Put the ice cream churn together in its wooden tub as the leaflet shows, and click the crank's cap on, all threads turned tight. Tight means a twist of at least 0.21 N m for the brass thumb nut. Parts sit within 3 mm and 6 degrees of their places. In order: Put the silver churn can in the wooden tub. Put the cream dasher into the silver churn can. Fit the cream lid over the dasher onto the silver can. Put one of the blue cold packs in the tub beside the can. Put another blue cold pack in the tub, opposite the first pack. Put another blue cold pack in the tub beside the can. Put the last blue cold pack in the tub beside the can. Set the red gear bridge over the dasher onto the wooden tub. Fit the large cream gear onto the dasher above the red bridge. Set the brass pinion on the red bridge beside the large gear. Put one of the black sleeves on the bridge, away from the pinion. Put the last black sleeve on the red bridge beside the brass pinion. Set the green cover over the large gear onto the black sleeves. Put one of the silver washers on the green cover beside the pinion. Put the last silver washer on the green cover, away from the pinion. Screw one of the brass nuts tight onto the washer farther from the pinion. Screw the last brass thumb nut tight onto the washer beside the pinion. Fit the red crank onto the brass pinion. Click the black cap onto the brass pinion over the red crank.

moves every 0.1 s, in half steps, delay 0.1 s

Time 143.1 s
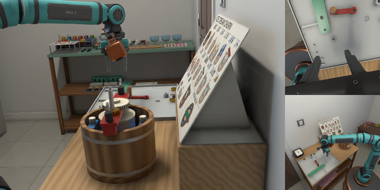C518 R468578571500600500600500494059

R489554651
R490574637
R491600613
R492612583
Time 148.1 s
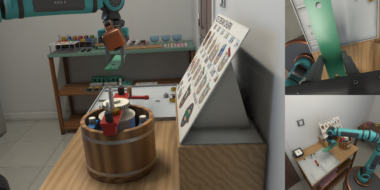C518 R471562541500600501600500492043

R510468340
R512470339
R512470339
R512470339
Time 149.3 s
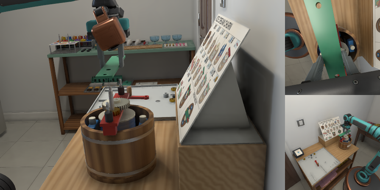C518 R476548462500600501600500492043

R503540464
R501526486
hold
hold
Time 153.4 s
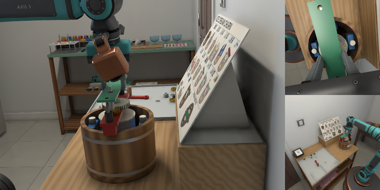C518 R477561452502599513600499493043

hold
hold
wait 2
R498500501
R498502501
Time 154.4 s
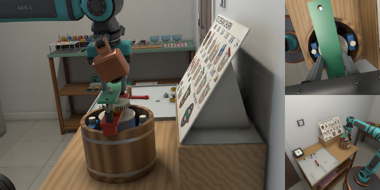C518 R477562452501599513600500493043

R497502502
R496504500
R497506499
R497506499
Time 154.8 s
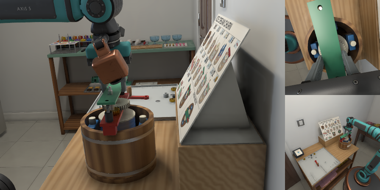C518 R477563452502599513600499492043

R498504501
hold
hold
hold
R500508500503500501500
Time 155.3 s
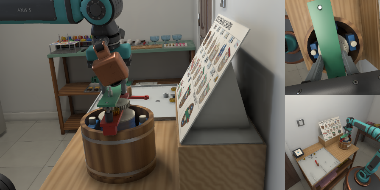C518 R477564452502599513600499492043

R500516500
R500522500
R498518501
hold
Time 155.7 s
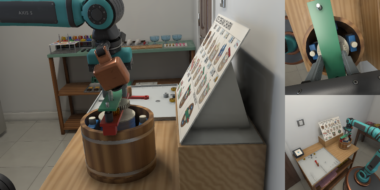C518 R477567452501599514600500492044

hold
hold
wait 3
R498500501
R498502501
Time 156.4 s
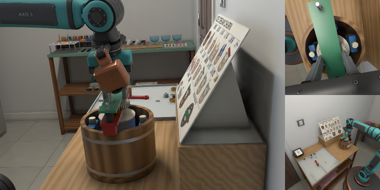C518 R477568452501599514600500492043

R498504504
R498502504
R498502504
hold
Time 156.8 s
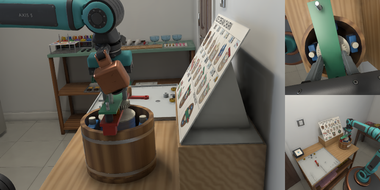C518 R477568453502599514600500492043

hold
R498502504500500500515
hold
R498500504
hold
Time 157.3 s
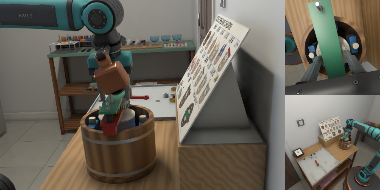C518 R477569453502599514600499492058

R498478501
R500444504
R505414525
R513400559498500501500
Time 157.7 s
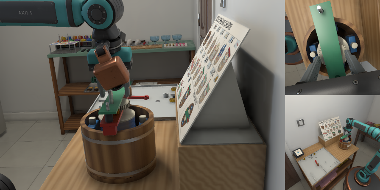C518 R477564453502599514600499492058

R520424597497498502500
R528468627496498500500
R533510642496498500500
R534536649497498499500
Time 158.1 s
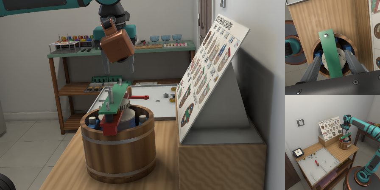C518 R481553469501599512600500493058

R535546650497498499500
R534550649497498499500
R534552649497498499500
R534552649497498499500
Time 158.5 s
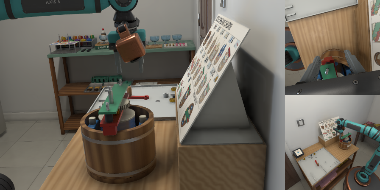C518 R488561493501600509600500494058

R534552649498498501500
R534552649497498502500
R534550649497498499500
R534550649497498499500
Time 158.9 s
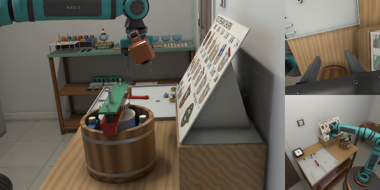C518 R494569518500600506600500495058

R534550649497498499500
R534552649497498499500
R534552649496498500500
R533550647
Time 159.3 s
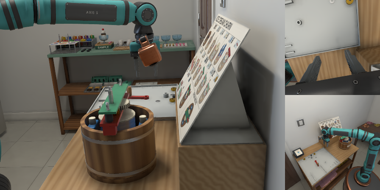C518 R500578542500600504600500496058

R534556644497498499500
R533564638497498499500
R529584624
R524606603498498501500
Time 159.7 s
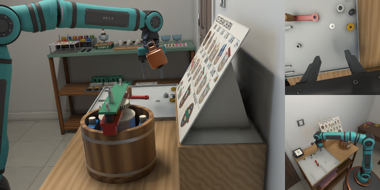C518 R507588566500600501600500497058

R517616573
R510612545
R503584521
R499548505
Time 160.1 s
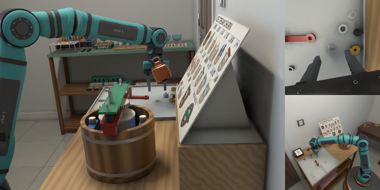C518 R510607579500600500600500498058

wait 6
R497496499
hold
hold
R497516499499500498476
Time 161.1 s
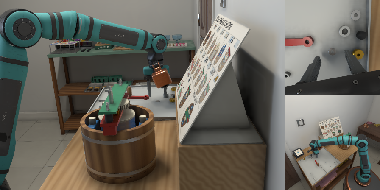C518 R510611579500600500600500498058

R497534499
R497542499
R497532499
R496516498
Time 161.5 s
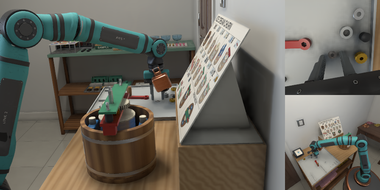C518 R510616579500600500600500498034

hold
hold
R497498499500502500466
hold
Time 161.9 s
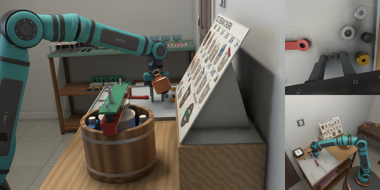C518 R510618579500600500600500498031

hold
hold
R499492498
R498460497
R497422490
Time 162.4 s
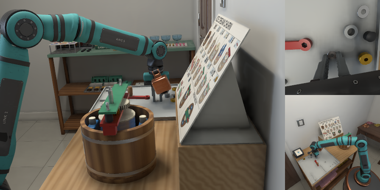C518 R510618579500600500600500497020

R492380474
R487362452
R482362423
R477374398
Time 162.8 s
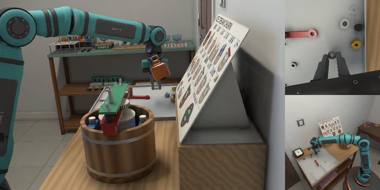C518 R509599574501600500600499497020

R471398376
R467418362
R466434351
R466440347
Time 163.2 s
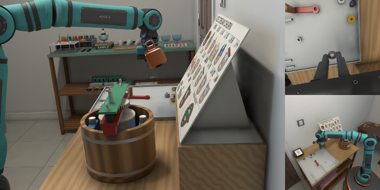C518 R504583554500600501600500497020

R465444345
R465446345
R463446346
R465446345
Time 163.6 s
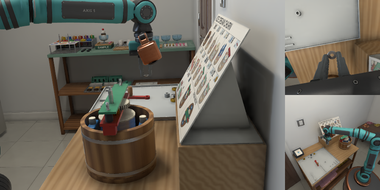C518 R498574529500600501600500497020

R465446345
R465446345
R465446345
R465446345
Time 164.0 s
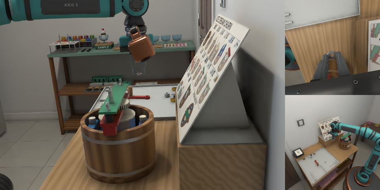C518 R492565503500600501600500497020

R465446345
R465446345
R465446345
R465446345498498501500
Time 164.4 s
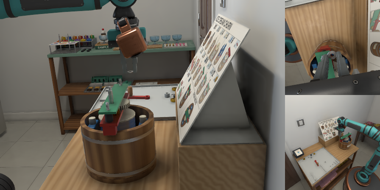C518 R486556478500600501600500497020

R466446344
R466446342
R466452342
R465464345
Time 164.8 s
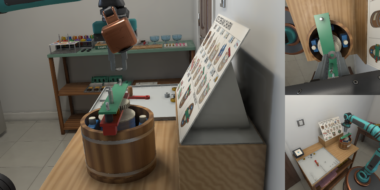C518 R481547452500600501600500498020

R467506358
R475552379
R483584418
R490588455
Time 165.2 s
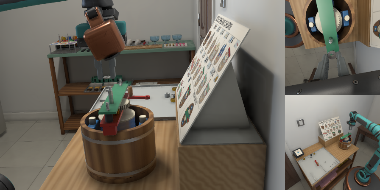C518 R475549430500600501600500498020

R496562484
R498534497
hold
hold
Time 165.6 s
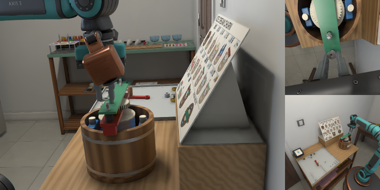C518 R475559426500600500600500498020

hold
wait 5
R500498500512502498500
R502500499521502497500
R501500497521502497500
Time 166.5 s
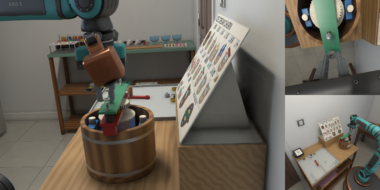C518 R475560426500600503600500498020

R500502500513500499500
R498504501
R498508501
R498508501
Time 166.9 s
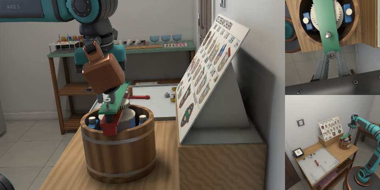C518 R475560426501599511600499497020

hold
hold
R498510501
R498520501
R498526501
